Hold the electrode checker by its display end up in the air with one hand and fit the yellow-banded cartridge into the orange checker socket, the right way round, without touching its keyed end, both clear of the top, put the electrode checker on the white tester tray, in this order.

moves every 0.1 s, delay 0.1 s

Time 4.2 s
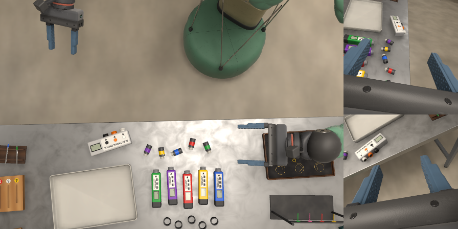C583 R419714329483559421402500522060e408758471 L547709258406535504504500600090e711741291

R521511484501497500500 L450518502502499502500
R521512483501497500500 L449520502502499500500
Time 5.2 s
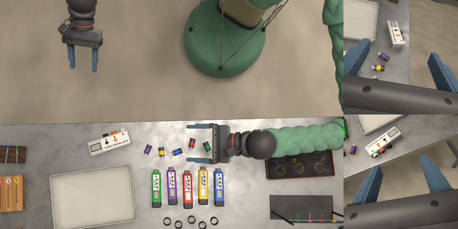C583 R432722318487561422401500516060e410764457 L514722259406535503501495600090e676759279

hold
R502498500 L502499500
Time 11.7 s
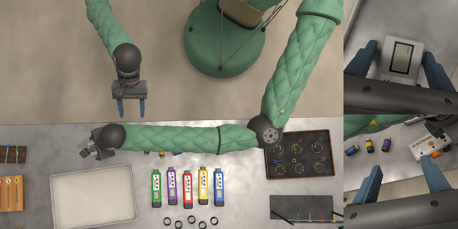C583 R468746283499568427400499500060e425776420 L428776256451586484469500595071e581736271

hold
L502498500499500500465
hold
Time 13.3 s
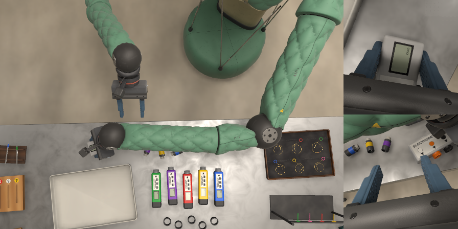C583 R468746283499568427400499500060e425776420 L427777256451585483469501595055e581737271

L501492500
L501486501
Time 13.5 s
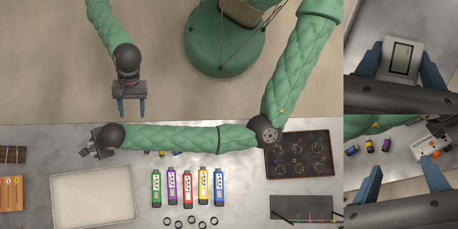C583 R468746283499568427400499500060e425776420 L427776256451585483469501595055e581736271

L502480500
R504500499 L503473498501501501500
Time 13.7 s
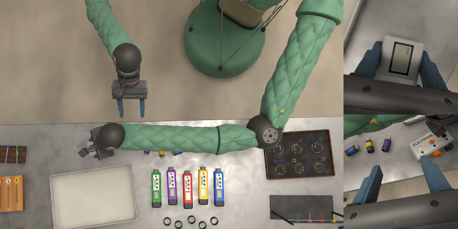C583 R468746283499568427400499500060e425776420 L427774256451585483469501595055e581735271

R507502496500499500500 L503469495501502502500
R513506490500498500500 L504467489500504503500
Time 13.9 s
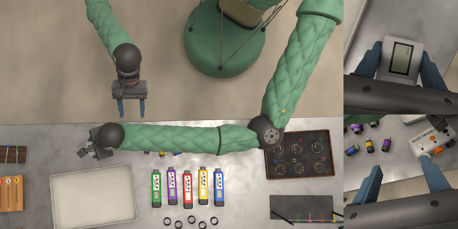C583 R468746283499568427400499500060e425776419 L428769255450585484469500595055e581733270

R518509484501498500500 L505467483500506505500
R526515478501497500500 L508467474500508508500
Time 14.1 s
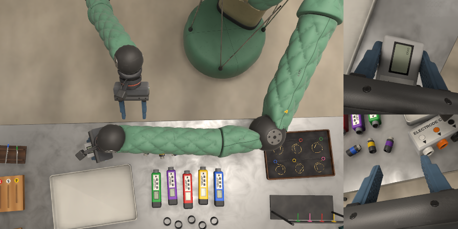C583 R470747281500568427400499499060e426777418 L428763253448584485472499596055e582731269

R531518473502496500500 L510469469500510510500
R533520471502495500500 L511469466500511512500
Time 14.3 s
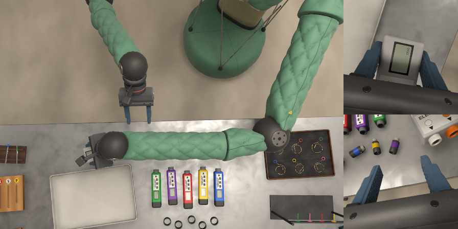C583 R475751277502569427400499497060e429778413 L429756248443581488477498597055e585729267

R533519471501495500500 L511471468500510511500
R529517476501496500500 L509475472499509510500
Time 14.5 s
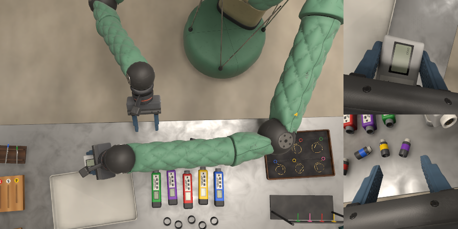C583 R482755270504570429400499494060e433779408 L431750241436576493485496599055e589729266

R523513481501497500500e519508481 L507479478499507508500
R515508488500498500500 L505486486499504506500
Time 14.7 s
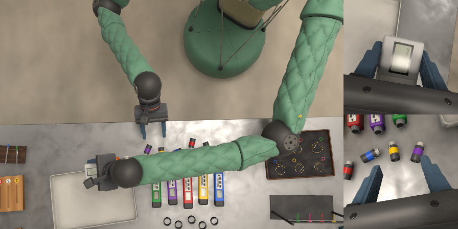C583 R488759265506570429400500490060e437780403 L433745235430571498493496600055e592730265

R510505493 L503490492499503504500
R504500498500499500500 L501494497
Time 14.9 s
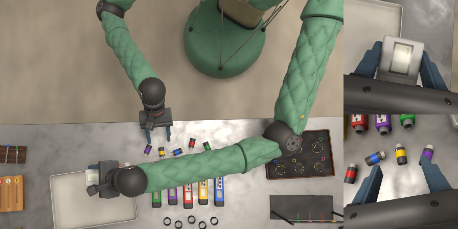C583 R491762262508571430401500489060e440782400 L434742231427568500496496600055e594730265

hold
R500498501 L500498502
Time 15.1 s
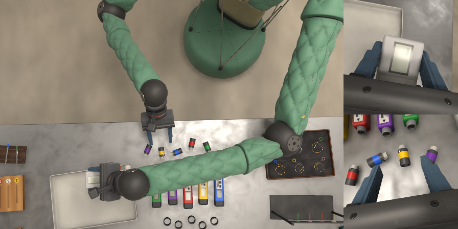C583 R492762261508571430401500488060e440782400 L434741230426567501498497600055e594731265

hold
L501498502
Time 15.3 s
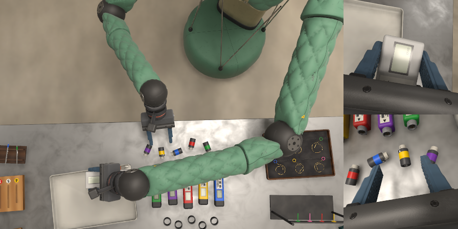C583 R492762261508571430401500488060e440782399 L434741230426567500498497600055e594731265

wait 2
R498498502 L500498502
hold
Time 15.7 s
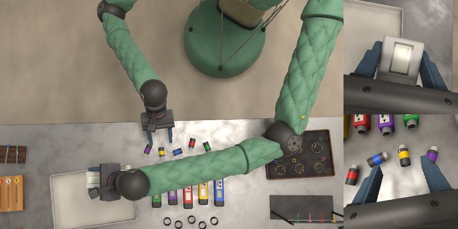C583 R492762261508571430401500488060e440782399 L434741230426567500498497600055e594731265

L500498502
R501499501
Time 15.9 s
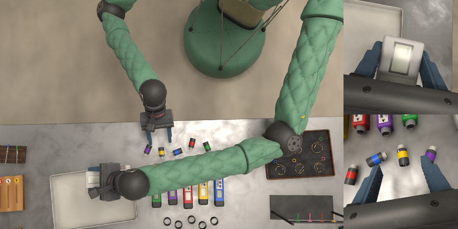C583 R492762261508571430401500488060e440782400 L434741230426567501498497600055e594731265

hold
R500500501500500500473
R500503500
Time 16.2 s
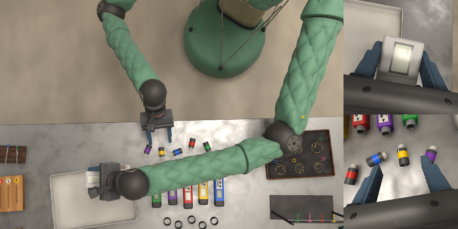C583 R492762261508571430401500488060e440782400 L434741230426567501498497600055e594731265

R500507498
R501513495499499500500
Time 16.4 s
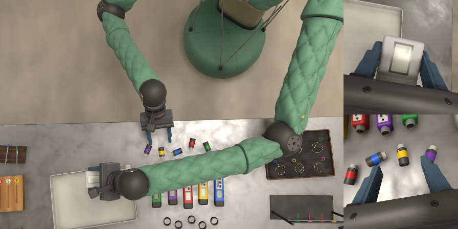C583 R492763261508571430401500488057e440782400 L434741230426567501498497600055e594731265

R501518492
R501519489
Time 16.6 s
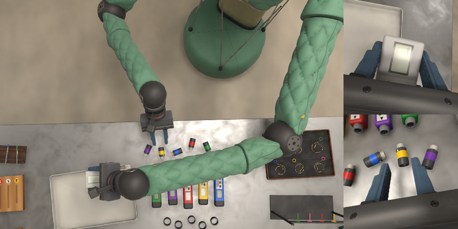C583 R492766260509571430401500487033e441783401 L434741230426567500498497600055e594731265

R502517487
R503514487
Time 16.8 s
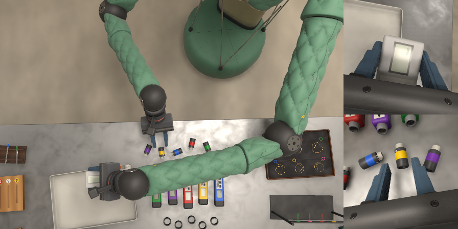C583 R492770257509570430401500487033e442784401 L434741230426567500498497600055e594731265

R503511489
R501507492500500500500
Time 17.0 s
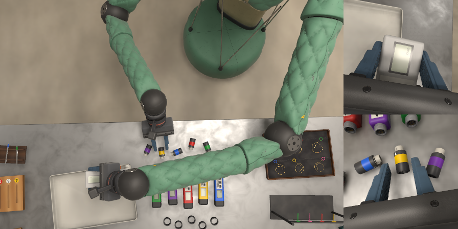C583 R492774254509571430401500487033e444785399 L434741230426567500498497600055e594731265

R501505495
R501502497
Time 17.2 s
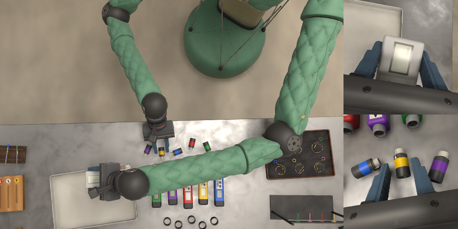C583 R493776252509571430401500487033e445786398 L434741230426567501498497600055e594731265

R501500498 L500498502
hold
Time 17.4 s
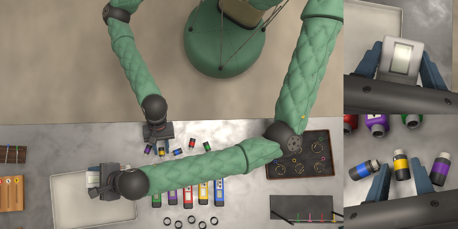C583 R493777251509571430401500487033e445786398 L434741230426567501498497600055e594731265

R500499501
R500499501500500500467
